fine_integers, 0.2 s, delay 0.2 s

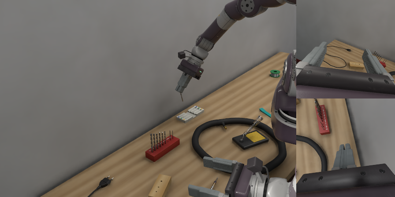R 572 -178 180, 30 50 -81, 94 -30 16, 2. L 247 368 251, 100 5 -7, 5 -100 7, 94. Camera 13 945 796, 48 -75 -46, -86 -51 -7
57159,-17758,17953,-22118,-17026,-8437,241,24662,36766,25137,22824,1294,21319,9400

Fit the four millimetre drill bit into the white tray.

56075,-25616,13352,-24152,-18393,-7164,0,24674,36765,25131,22828,1289,21328,9400
